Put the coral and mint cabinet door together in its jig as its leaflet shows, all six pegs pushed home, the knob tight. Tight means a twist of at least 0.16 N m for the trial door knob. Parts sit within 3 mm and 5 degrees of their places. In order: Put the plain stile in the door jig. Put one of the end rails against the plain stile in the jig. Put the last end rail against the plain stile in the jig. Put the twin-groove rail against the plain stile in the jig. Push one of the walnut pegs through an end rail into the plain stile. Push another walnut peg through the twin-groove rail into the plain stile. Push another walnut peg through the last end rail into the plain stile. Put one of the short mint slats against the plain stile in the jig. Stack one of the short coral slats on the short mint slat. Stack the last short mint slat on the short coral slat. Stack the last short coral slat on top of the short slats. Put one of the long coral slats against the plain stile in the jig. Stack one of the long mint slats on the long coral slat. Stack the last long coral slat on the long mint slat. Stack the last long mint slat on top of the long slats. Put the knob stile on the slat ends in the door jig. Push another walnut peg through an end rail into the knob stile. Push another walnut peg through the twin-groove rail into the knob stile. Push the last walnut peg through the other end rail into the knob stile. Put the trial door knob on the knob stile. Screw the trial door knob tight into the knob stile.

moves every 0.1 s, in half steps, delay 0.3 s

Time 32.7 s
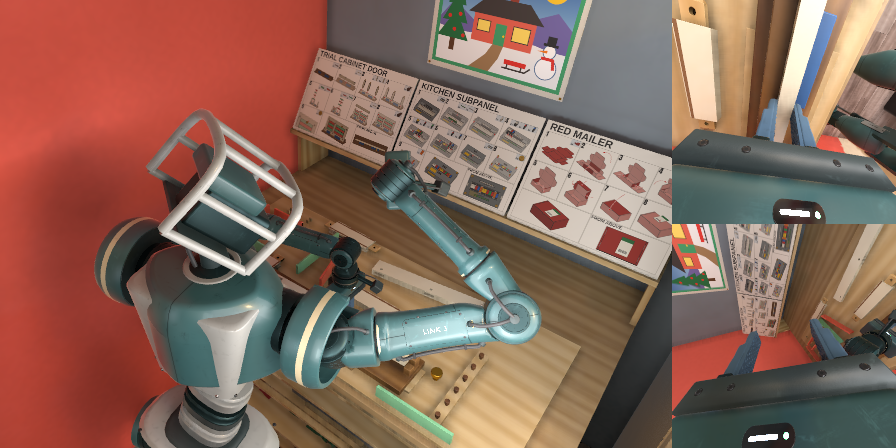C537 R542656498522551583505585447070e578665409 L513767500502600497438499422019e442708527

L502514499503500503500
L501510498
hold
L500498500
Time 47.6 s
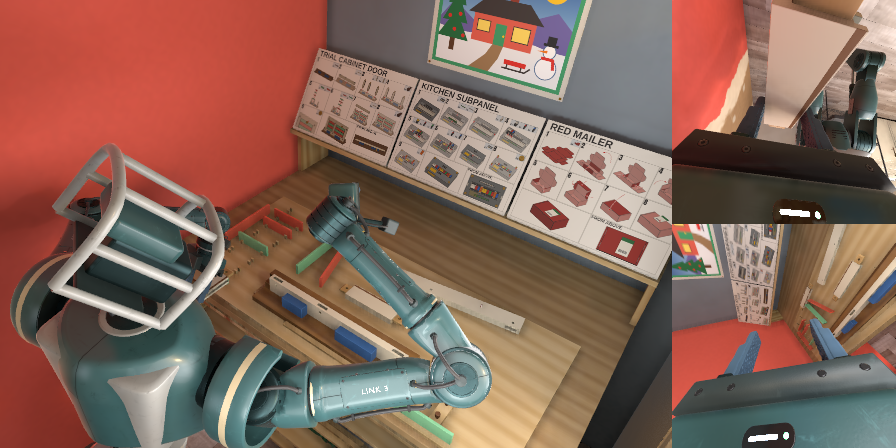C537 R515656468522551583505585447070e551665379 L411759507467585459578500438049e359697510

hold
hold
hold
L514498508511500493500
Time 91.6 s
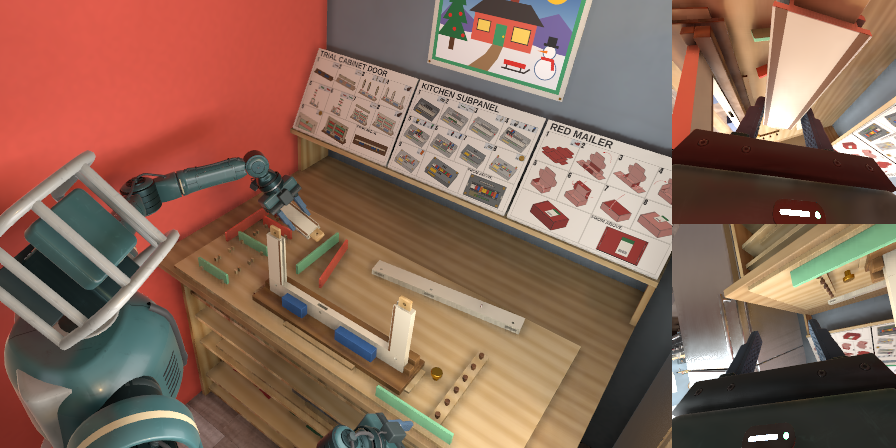C537 R551749401576552538456499590066e495708307 L484731560554584502571454554049e386695532

L539454474531518501500e525484499
L540460470531520501500e525480499
L540464464531518501500e528486498
L538472457533518502500e526492497
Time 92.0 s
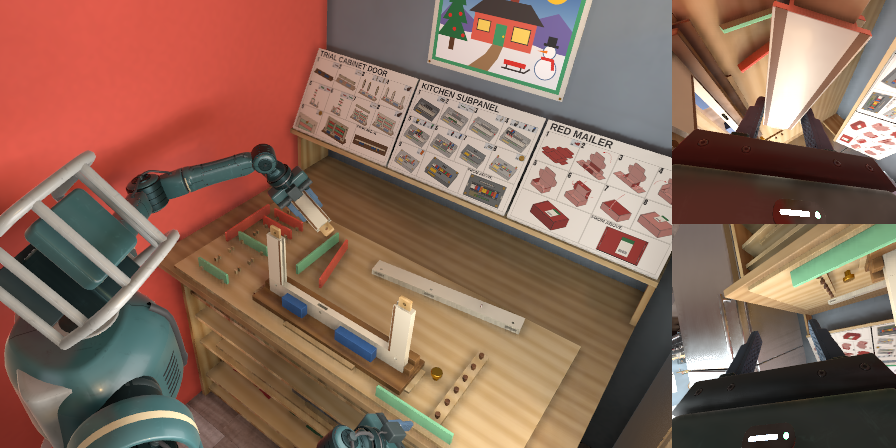C537 R551749401576552538456499590066e495708307 L492722556555582512575444535049e391692532

L534480450532518504500
L527492445532518505500
L521502444532516505500
L515514444532516505500
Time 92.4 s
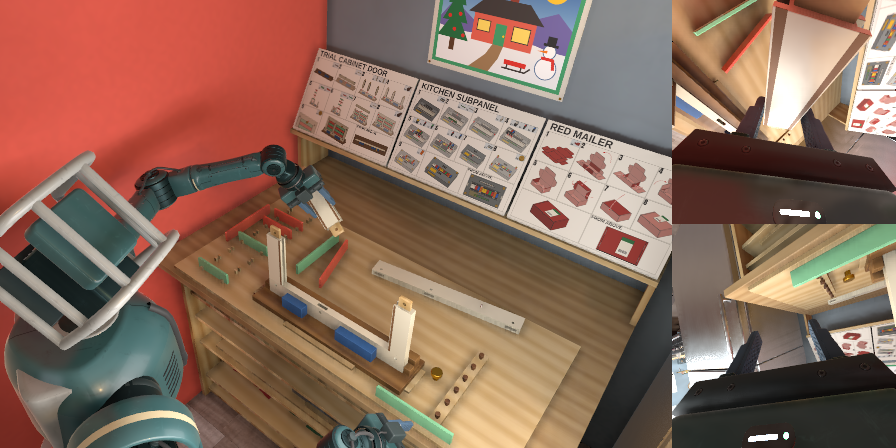C537 R551749401576553538456499590066e495708307 L501714547557578525580440507049e397690532

L510522445531516507500
L504530447531516509500
L499534449531516509500
L495540453532514512500
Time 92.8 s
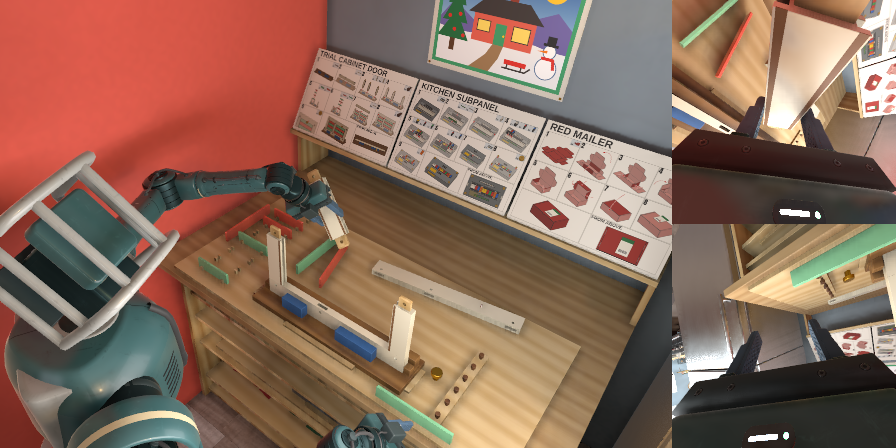C537 R551749401576552538456499590066e495708307 L504716536557574535581444486049e401691531

L491542453532514512500
L489544455532514512500e518506495
L487544461531514514500
L484544464531512514500
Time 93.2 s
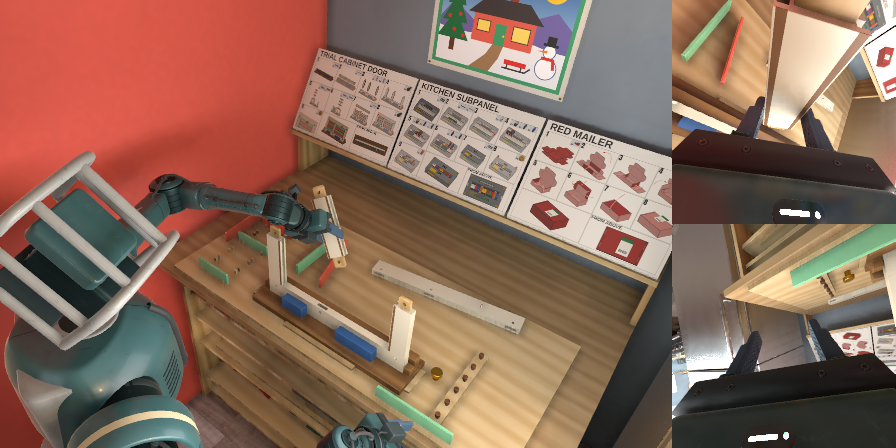C537 R551749401576552538456499590066e495708307 L503724526556569546582456464049e404694530

L482548461529512513500
L482550463531512516500
L481548467530510517500
L481544471529508515500
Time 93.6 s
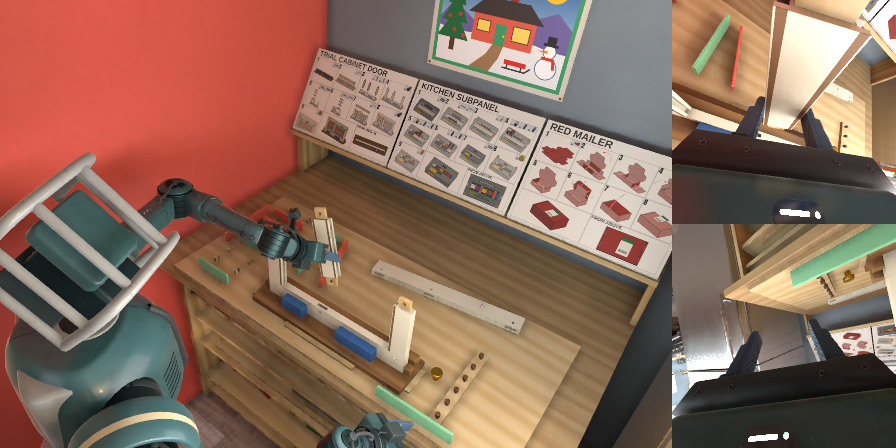C537 R551749401576553538456499590066e495708307 L500733517556562556581474448049e409696528

L483538474523508513500
L490522484514504508500
hold
L498502499500500500500
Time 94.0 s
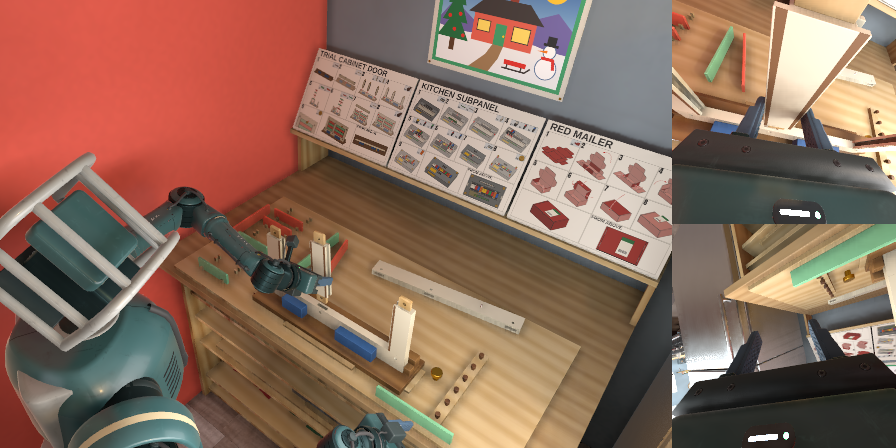C537 R551749401576553538456499590066e495708307 L496744509553554565578498438049e414701526

hold
L501500502
L509502511
L517506520502498501500e504492499
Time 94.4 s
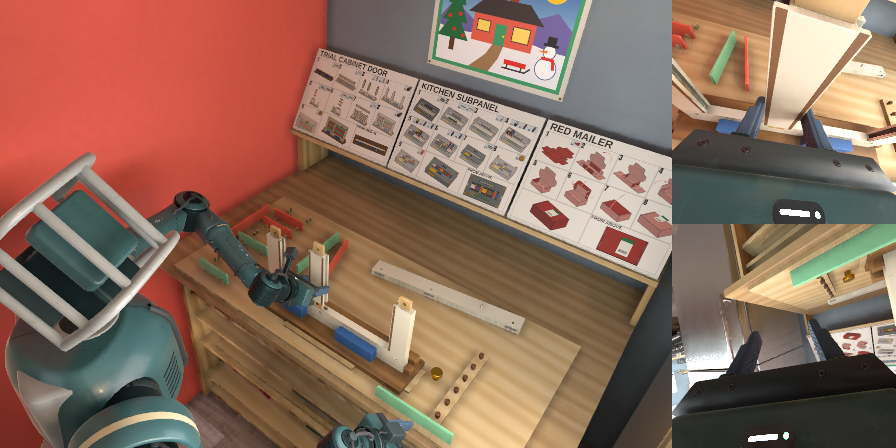C537 R551749401576552538456499590066e495708307 L495745509553553566578500437049e415701525

L515512519
L509514511
L503518503
L502516501
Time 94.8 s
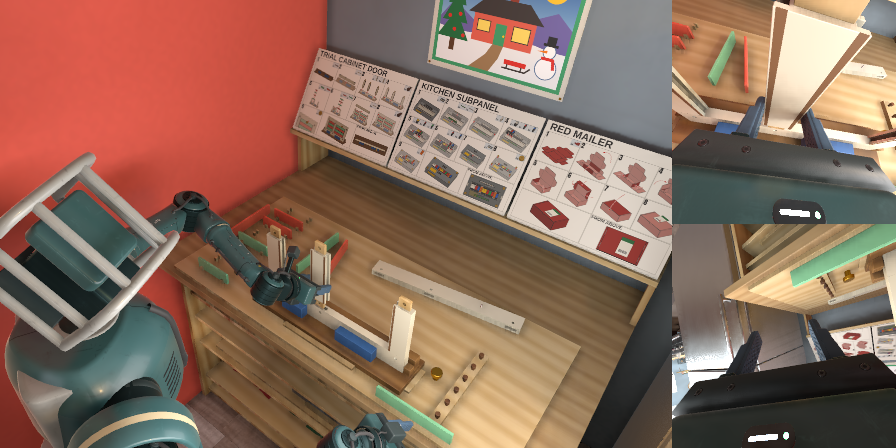C537 R551749401576552538456499590066e495708307 L498746512552553567578500438049e416700525

hold
hold
L499504502
hold
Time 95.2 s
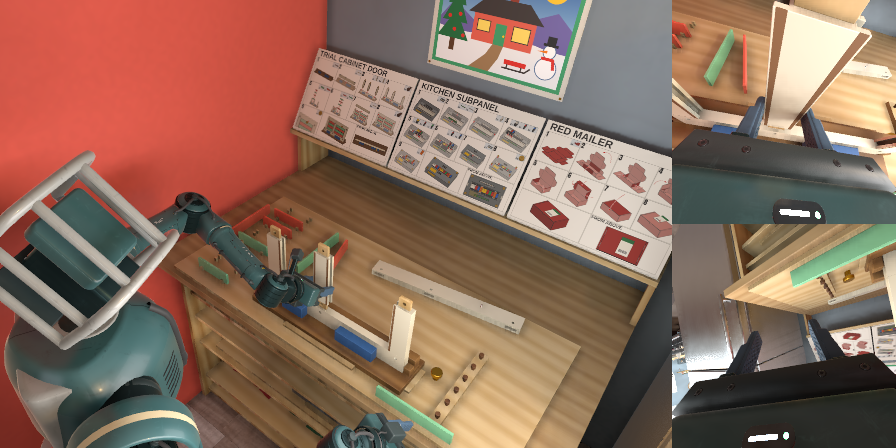C537 R551749401576552538456499590066e495708307 L498749512552553567578500438049e416702524

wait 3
L501498502
hold
hold
L499498502
